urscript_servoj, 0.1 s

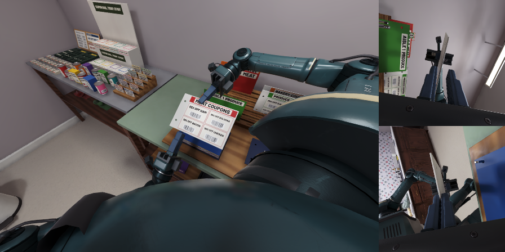R joints 64 86 -71 100 149 -77 -12, 377 -307 218, -3 87 -48, 21 -47 -86, 2. L joints 48 9 -108 90 77 58 -125, 338 -180 142, 37 -78 50, -21 45 86, 18. Torso joints 389. Base. Head -35 49. Camera 93 -45 514, 54 -38 -75, -58 -81 0
servoj([1.1230, 1.5069, -1.2416, 1.7391, 2.6002, -1.3437, -0.2029]) # right
rq_move(251) # right
servoj([0.8338, 0.1625, -1.8889, 1.5700, 1.3485, 1.0155, -2.1833]) # left
rq_move(214) # left
set_torso([0.389])
set_base([0.000, 0.000, 0.0000])
set_head([-0.6187, 0.8517])

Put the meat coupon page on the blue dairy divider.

servoj([1.1128, 1.4871, -1.2463, 1.7293, 2.6154, -1.3308, -0.2116]) # right
rq_move(255) # right
servoj([0.8388, 0.1426, -1.8721, 1.5605, 1.3621, 0.9954, -2.1894]) # left
